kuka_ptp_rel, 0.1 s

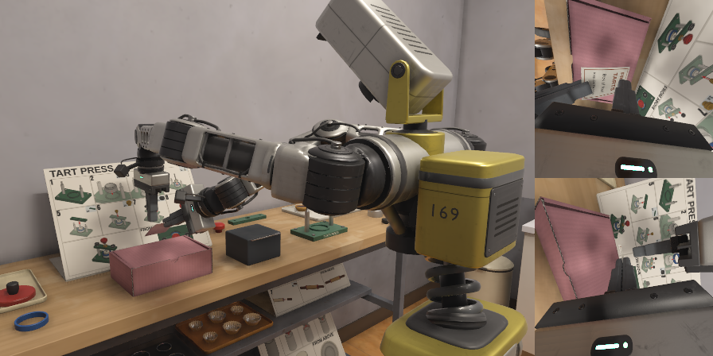R joints 98 -22 -118 64 -142 53 21, 558 230 145, 84 31 -45, 48 -2 88, 0. L joints 99 20 -108 38 -73 86 105, 623 242 148, 4 0 -100, 100 -3 4, 0. Torso joints 388. Base. Camera -349 704 434, 74 -65 -18, -66 -75 0

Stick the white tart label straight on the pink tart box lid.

R: PTP_REL {A1 -1.94, A2 -0.18, A3 1.21, A4 -1.35, A5 -1.57, A6 0.23, A7 -1.25}
R: GRIP(0.0)
L: PTP_REL {A1 -0.23, A2 0.19, A3 -0.05, A4 0.38, A5 -0.07, A6 -0.37, A7 0.18}
SET_torso({t1 3.2})
